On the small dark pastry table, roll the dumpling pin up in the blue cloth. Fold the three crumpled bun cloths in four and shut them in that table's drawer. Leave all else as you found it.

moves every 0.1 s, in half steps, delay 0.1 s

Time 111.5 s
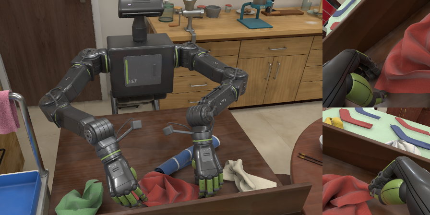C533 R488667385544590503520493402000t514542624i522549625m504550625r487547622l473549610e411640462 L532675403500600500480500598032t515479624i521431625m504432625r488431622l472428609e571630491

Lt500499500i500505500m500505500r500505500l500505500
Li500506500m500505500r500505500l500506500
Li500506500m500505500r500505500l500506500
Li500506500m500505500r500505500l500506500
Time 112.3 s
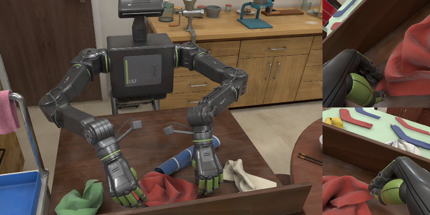C533 R488667385544590503520493402000t514542624i522549625m504550625r487547622l473549610e411640462 L533675402500600499480501598019t515477625i521443627m504444626r488444622l472443610e571630491

Li500508499m500506500r500506500l500506500
Li500505499m500506500r500505500
Lt501492499i500502499m500501499
Lt501486498i499504499m500502499
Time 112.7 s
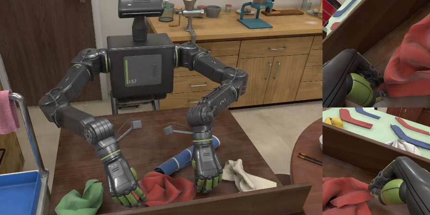C533 R488667385544590503520493402000t514542624i522549625m504550625r487547622l473549610e411640462 L532675403500600500480500598010t515477624i521452625m504452626r487451622l472450610e571630491

L502504502t501483497i499504498m500502498
Li500503499m500503499
hold
hold
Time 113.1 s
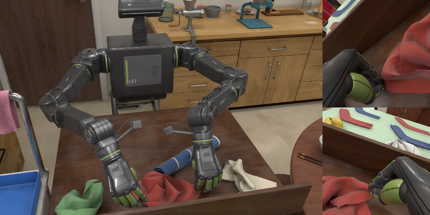C533 R488667385544590503520493402000t514542624i522549625m504550625r487547622l473549610e411640462 L532675403500600500480500598000t515465623i521455624m504454624r487453622l472451610e571630491

Lt501493499i499504499m500502500
hold
L502504502
Lt501493498
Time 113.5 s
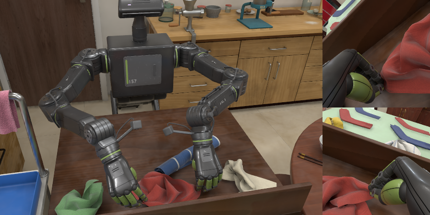C533 R488667385544590503520493402000t514542624i522549625m504550625r487547622l473549610e411640462 L532675403500600500480500598000t515464624i521454624m504456624r487453622l472451610e571630491

L502504502
hold
hold
L502502500
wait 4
L502504502
hold
hold
hold
L502502502
hold
hold
L502504502
hold
hold
hold
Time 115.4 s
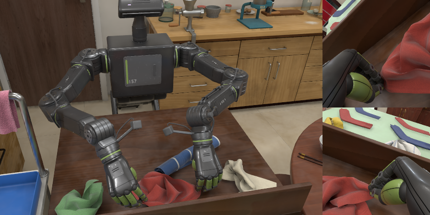C533 R488667385544590503520493402000t514542624i522549625m504550625r487547622l473549610e411640462 L532675403500600500480500598000t515463623i521454624m504456624r487453622l472451610e571630491

L502498502
L502496500500500502500
L504488501
L504480501500500502500
L504476501499500504500
L504478501
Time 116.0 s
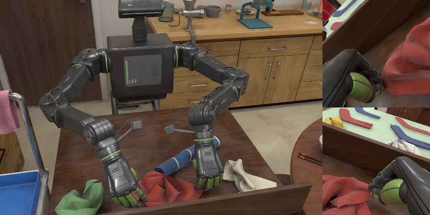C533 R488667384544590503520493402000t514542624i522549625m504550625r487547622l473549610e410640462 L533673403499600500480500598000t514463623i521454624m504456624r487453622l472451610e572629491

L504482501
L502490500i500501499m500497499r500496500l500498500
Ll501496500
hold
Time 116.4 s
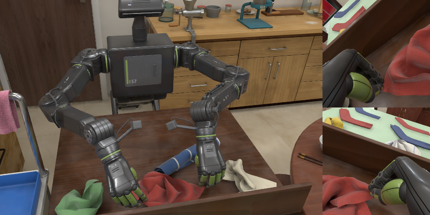C533 R488667385544590503520493402000t514542624i522549625m504550625r487547622l473549610e410640462 L534670402497600500480500598000t514463623i521453624m504455624r488452622l472450610e572628491

R500492502 L500492502t501496499m500499500
R500480502e502484498 L500480502t501502500i499500500m500498501e498484498
R500466502e502468498 L500466502e498468498
R500452502e504458499 L502452502e498460500
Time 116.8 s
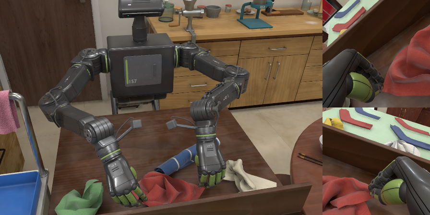C533 R488665384544590503520493402000t514542624i522549625m504550625r487547622l473549610e410639462 L533669402497600500480500598000t515462623i521452624m504452624r487449622l473447610e572627491

R499450504e504458499 L501452504t501497500i500502500e498460500
R502452502e504458499 L502452502t501494499i500504499m500501500e498460500
R502462502e504464499 L500462502e496466497
R500464502e504466499 L500464502t501499500i500501499m501500500e496466497
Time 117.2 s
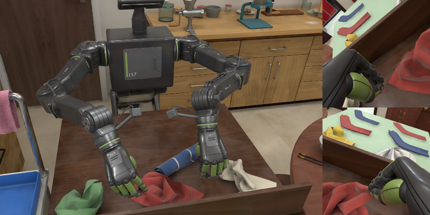C533 R488655384544590503520493402000t514542624i522549625m504550625r487547622l473549610e411630462 L534659402497600500480500598000t515462623i521452625m504451625r487449622l473447610e572618491

R500460502e502464500 L500462502t501501500m500499500e498464498
R500456502e502458498 L500456502m500499500e498458498
R499458504e502460500 L499458504i500501500e498460500
R499454504e502458498 L500454502t501498500i500502500e498460498
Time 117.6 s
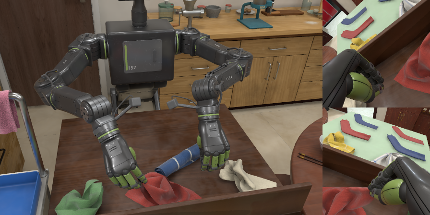C533 R488647384544590503520493402000t514542624i522549625m504550625r487547622l473549610e411621462 L534651402497600500480500598000t515463623i521451624m504451625r487449622l473447610e572610491

R500452502e504456499 L500454502t501494498i500504498m500502499e496458497
R500458502e504458499 L500460502i500504498e498460498
R502472502e502468500 L500472502t500498499i500501499m500501500e500468498
L502486502t500502501i500501500m500499501
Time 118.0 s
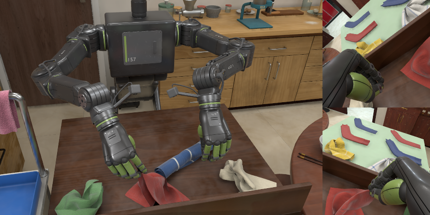C533 R488638384544590503520493402000t514542624i522549625m504550625r487547622l473549610e410612462 L533642402497600500480500598000t515461623i521452625m504452624r487449622l473447610e572601491

Li500501500
R499500504
Lt501496499i499503499
Lt501494497i499504498m500501499
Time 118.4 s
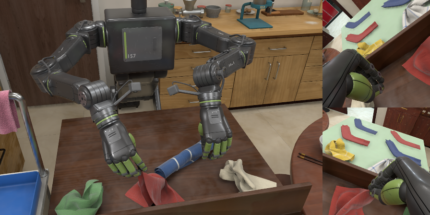C533 R488637384544590503520493402000t514542624i522549625m504550625r487547622l473549610e410610462 L534641402497600500480500598000t515464624i521452625m504451625r487449622l473447610e572599491

Lt501494498
Lt501500500i500501500m500499500
Lt501502501i501500500
R500496502 Li500501500
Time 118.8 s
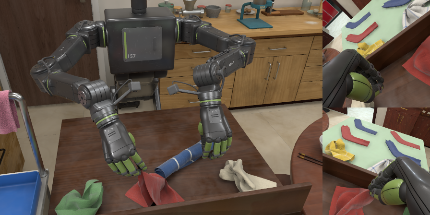C533 R488637385544590503520493402000t514542624i522549625m504550625r487547622l473549610e410610462 L534640402497600500480500598000t515462623i521451625m504451624r487449622l473447610e572599491

R499488504498500502500 L503496507500500502500t500505501i500491502m500493502r500494500l498494501
R498478508496500501500 L507492514499500506500t500512501i501483503m500484502r500485501l498484501
R496468509493502503500 L514490521498500510500t500517500i500476501m500480500r500476501l499478500
R495460513491502504500 L518488524498500512500t500514500i500478499m500480499r500483499l501485499
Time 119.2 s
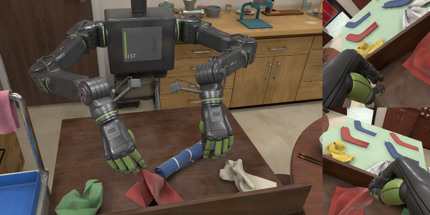C533 R487634385543590501520491402000t514542624i522549625m504549625r487547622l473549610e410609462 L534640404495600499480500598015t515471624i521443627m504440626r487439623l471436611e574599492

R495452515489500506500 L519486528498500512500i500485497r500489499l501492499
R493450517489500506500 L518484530497500514500l501495499
R492448519489502506500 L518486530497500514500
R492450521489502506500 L516486532497500514500t500501500
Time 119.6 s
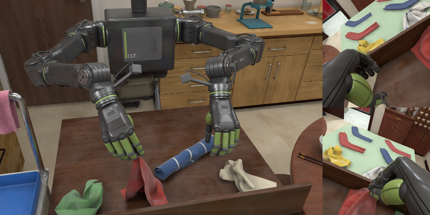C533 R486625387539592493519484403000t514542624i522549625m504549625r487547622l473549610e406605463 L538637409485599497480500598043t515482624i521424625m504424625r487424622l472423609e582600498

R491450523489502506500 L514488531497500516500
R493452523489502506500 L512490531497500516500
R493452525489502504500 L508494532497500514500
R491454525489502504500 L504496531497502514500
